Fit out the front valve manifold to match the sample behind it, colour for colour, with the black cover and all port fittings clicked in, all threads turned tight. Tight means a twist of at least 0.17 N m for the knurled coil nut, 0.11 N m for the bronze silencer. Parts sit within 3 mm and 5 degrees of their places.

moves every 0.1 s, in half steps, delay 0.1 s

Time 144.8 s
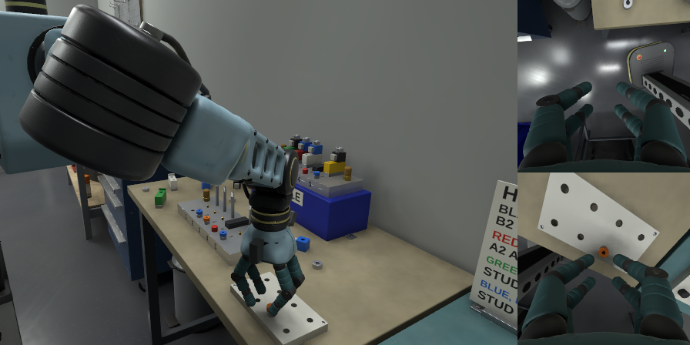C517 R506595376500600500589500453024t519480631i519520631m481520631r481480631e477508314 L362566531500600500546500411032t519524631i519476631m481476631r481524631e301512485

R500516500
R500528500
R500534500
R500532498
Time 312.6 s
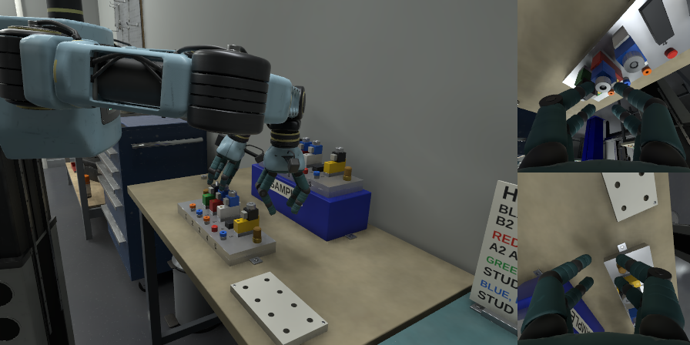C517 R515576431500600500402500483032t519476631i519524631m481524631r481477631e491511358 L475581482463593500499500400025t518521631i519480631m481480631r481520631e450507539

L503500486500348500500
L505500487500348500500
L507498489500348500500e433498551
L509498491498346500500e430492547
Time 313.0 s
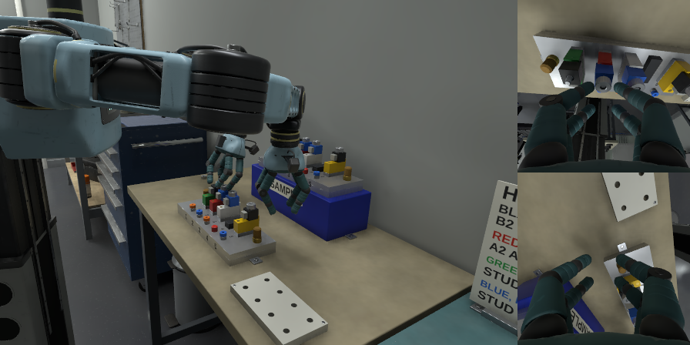C517 R515576431500600500402500482032t519476631i519524631m481524631r481477631e491511358 L476581479474593474570500429025t518521631i519480631m481480631r481520631e442508546

L512498495498346500500
L512498497498346500500
L512498499498348500500
L510498501498348500500
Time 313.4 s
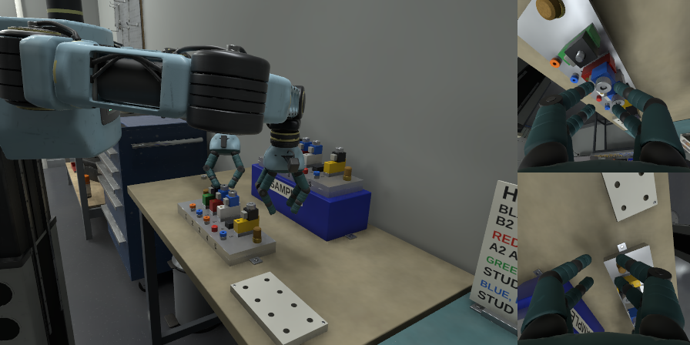C517 R515576431500600500402500483032t519476631i519524631m481524631r481477631e491511358 L479581479508593465598500521025t518521631i519480631m481480631r481520631e428506554

L511498505498348500500
L509498507498346500500e512516495
L509496509498354498500e536512480
L507496505500394496500
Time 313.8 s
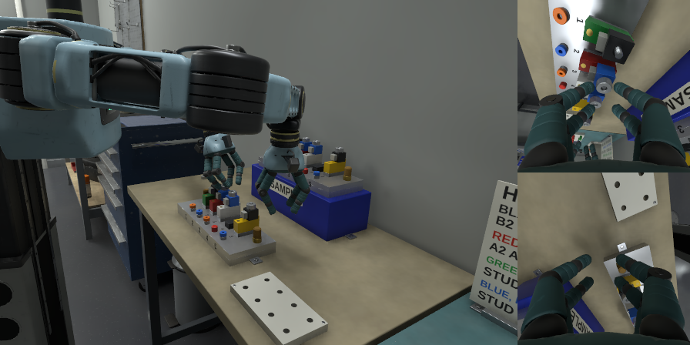C517 R515576431500600500402500482032t519476631i519524631m481524631r481477631e491511358 L481581481532593483546500589025t518521631i519480631m481480631r481520631e429509554

L502496502500442496500
hold
L498500500500494500500
L498500500
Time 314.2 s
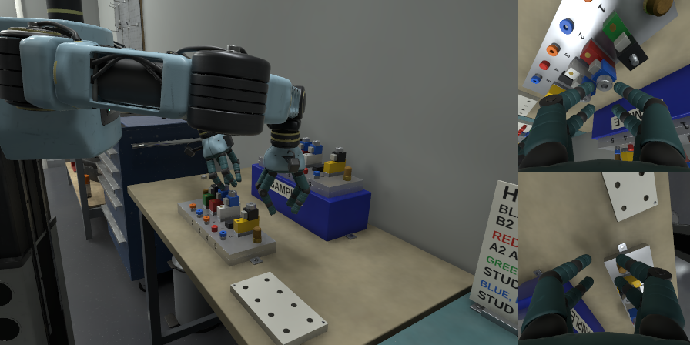C517 R515576431500600500402500482032t519476631i519524631m481524631r481477631e491511358 L482581481537593492522500597025t518521631i519480631m481480631r481520631e431509553

hold
L498500498500498500500t500495500i500505500m500504500r500495500
L498500500500492500500
L496500498500516500500t500495500i500505500m500504500r500495500
L493500495500566500500t500498499i500502499m500501499r500498499
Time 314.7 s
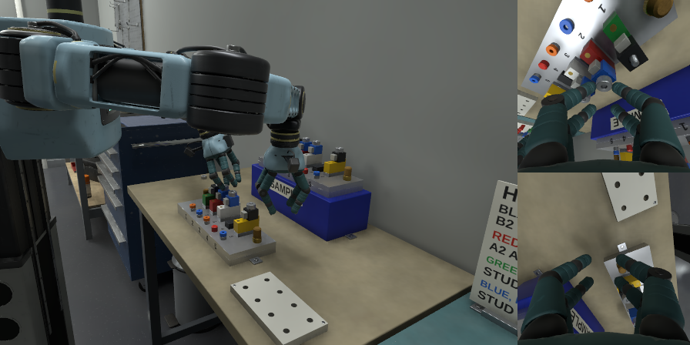C517 R515576431500600500402500483032t519476631i519524631m481524631r481477631e491511358 L482581481537593492520500598019t518518631i519483631m481483631r481517631e432509553

L491500491500614500500t500495498i500508497m500506498r500493497
L489500489500642500500t500491496i500514494m500512495r500488495e475478514
L489498489498650500500t500490496i500516494m500513495r500487495
L489496491498652498500t500490496
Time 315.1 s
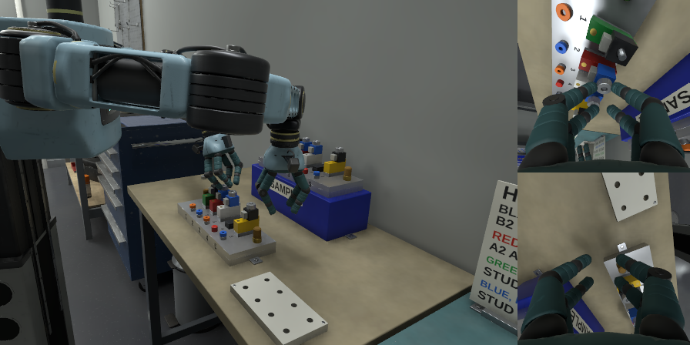C517 R514576431500600500402500483032t519476631i519524631m481524631r481477631e491511358 L480581480524593473574500567016t518517630i519485630m481491628r481508628e427506555

L487496491498654498500t500490497
L485496495498654498500
L484498498498656500500r500496498
L484498500498656500500e572504457
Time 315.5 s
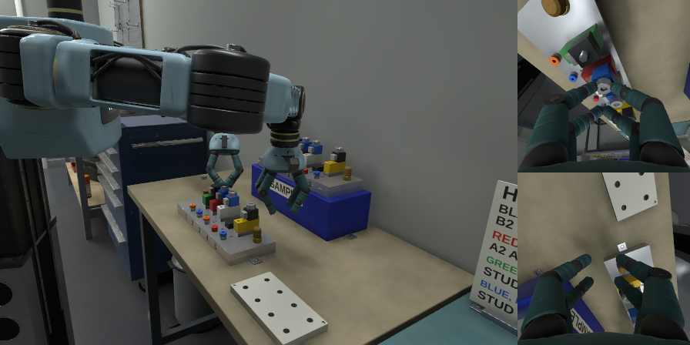C517 R515576431500600500402500482032t519476631i519524631m481524631r481477631e491511358 L478581479498593463600500496015t519516630i519484631m481493627r481505627e431506553

L484498504498656500500e575500448
L486498505500654500500e575496444
L487498509500654500500
L489498511500654500500
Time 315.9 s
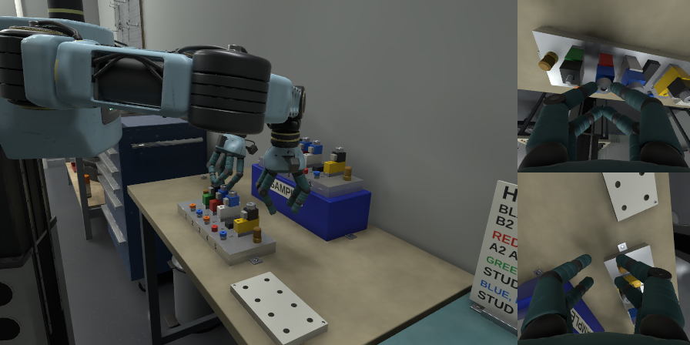C517 R515576431500600500402500483032t519476631i519524631m481524631r481477631e491511358 L476581481468593481550499413015t519516630i519484631m481493627r481506627e445506543

L493498513502656500500
L497498512502656500500e549488445
L499498512502656500500e539482452
L501498512502654500500
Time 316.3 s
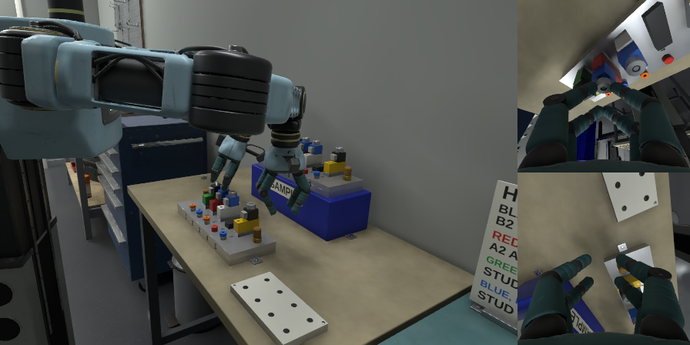C517 R515576431500600500402500483032t519476631i519524631m481524631r481477631e491511358 L475581483464593509474499404015t519516630i519484631m481493627r481506627e452506537

L505498512502654500500
L509498509502654500500
L511498507502656498500
L513498505502656498500e493470507
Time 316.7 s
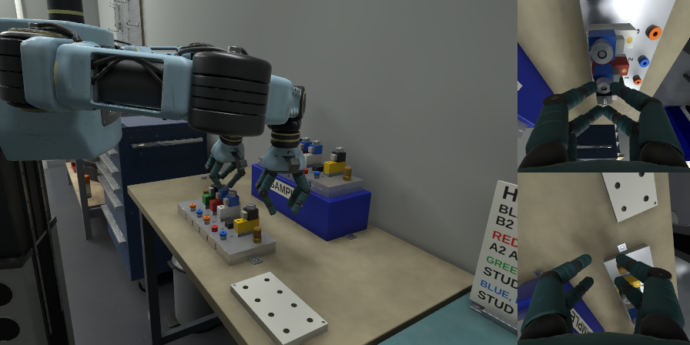C517 R515576430500600500402500483032t519476631i519524631m481524631r481477631e491511358 L478581485488593535404499470015t519515630i519484631m481493627r481506627e456502532

L512498503502656498500i501516493e482466520
L512498499502654498500e473466529
L510498497502630498500t500496498i500508497m500502499r500498499
L506498497500588498500t500499500i500499500m500499500r500499500
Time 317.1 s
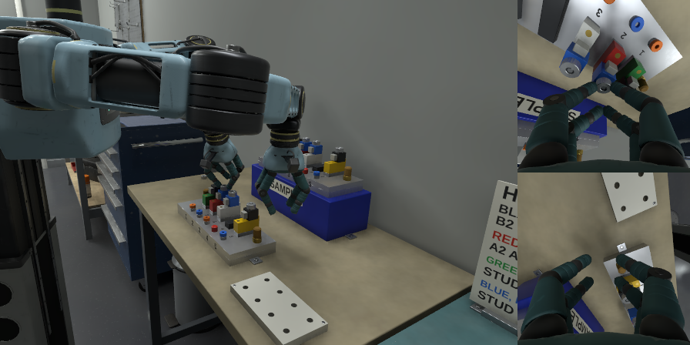C517 R514576430500600500402500482032t519476631i519524631m481524631r481477631e491511358 L480581485517593533412500547015t519516631i519484631m481493627r481506627e453497534

L502498502500520498500t500502500i500498500m500498500r500502500
L496498504500446500500t500504500i500496500m500496500r500504500
L492498505500390500500i500498500
L486498503502360500500t500502500m500498500
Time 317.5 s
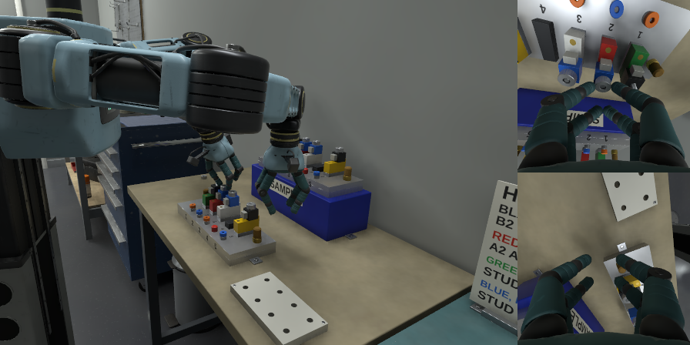C517 R515576431500600500402500482032t519476631i519524631m481524631r481477631e491511359 L481581485522593529421500561022t519519631i519480631m481490627r481508627e453497535

L484498502502350500500m500495502r500507502
L482498500502348500500m500494503r500508503e516528480
L482500498500346500500m500493503r500508503e504524498
L483500494500348500500m500495502r500506502
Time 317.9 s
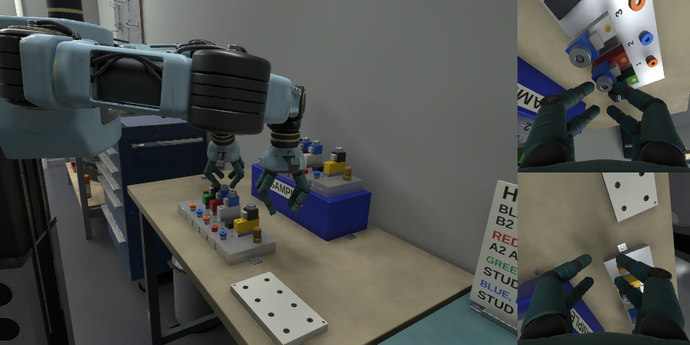C517 R515576431500600500402500482032t519476631i519524631m481524631r481477631e491511358 L478581486496593537401500489024t519520631i519480631m481486629r481514629e456501532

L487498491500348500500m500496501r500504501
L489498489502348500500
L491500487502346500500
L495500486502346500500e462510546
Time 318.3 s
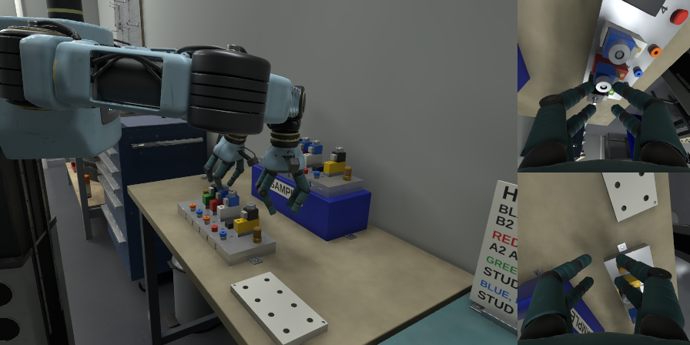C517 R515576431500600500402500483032t519476631i519524631m481524631r481477631e491511358 L475581484466593516456500410024t519520631i519480631m481480631r481520631e453506536

L497500486500348500500r500501500
L501498486500348500500
L505498485500348500500
L507498487500346500500
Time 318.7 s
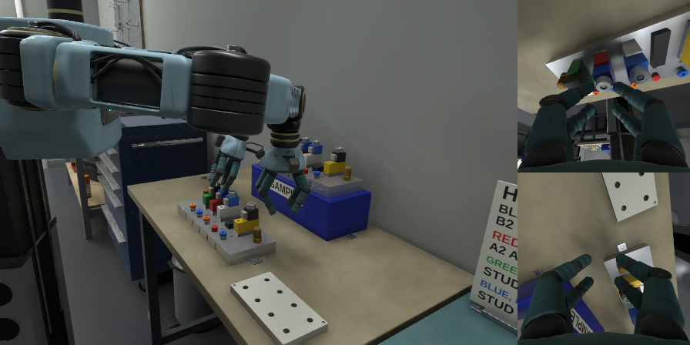C517 R515576431500600500402500483032t519476631i519524631m481524631r481477631e491511358 L475581481465593488532500405024t519520631i519480631m481480631r481520631e446507543

L509498491498346500500e429496551
L511498493498346500500
L512498497498348500500
L512498499498348500500
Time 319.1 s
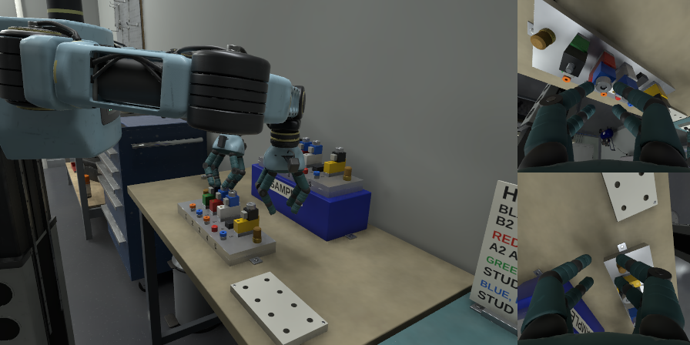C517 R515576431500600500402500482032t519476631i519524631m481524631r481477631e491511358 L478581479492593464597500477024t519520631i519480631m481480631r481521631e432507553

L512498501498348500500
L510498503498346500500
Re500502502 L509498505498346500500e504508498
Re500502502 L507498507500346498500e529512487
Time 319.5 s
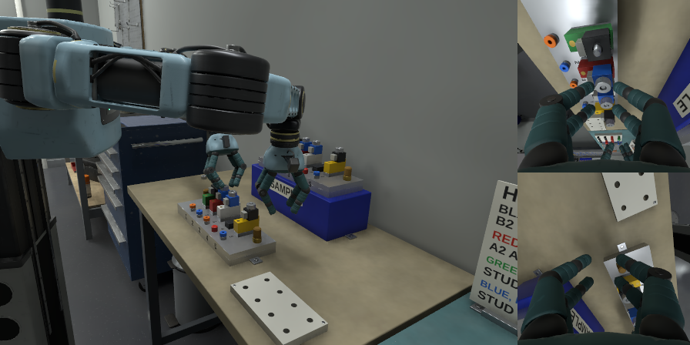C517 R515576431500600500402500483032t519476631i519524631m481524631r481477631e491511358 L480581479519593469586500552024t519520631i519480631m481480631r481521631e427507555

L507496507500372498500e538510482
L504496504500420496500
hold
L498500500500488500500
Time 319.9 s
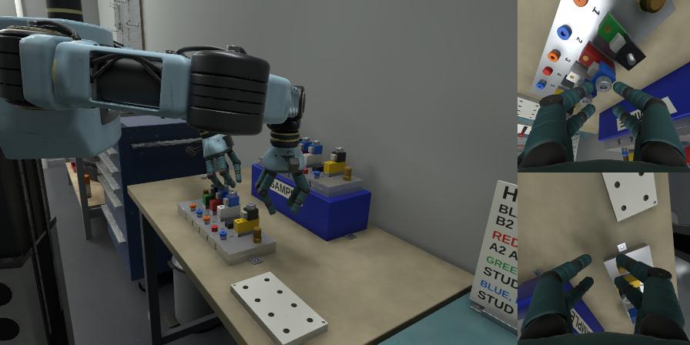C517 R515576431500600500402500482032t519476631i519524631m481524631r481477631e491511358 L482581481536593491525500597024t519520631i519480631m481480631r481521631e431509553

hold
hold
L498500498500494500500t500496500i500505500m500504500r500496500
L498498498500498500500
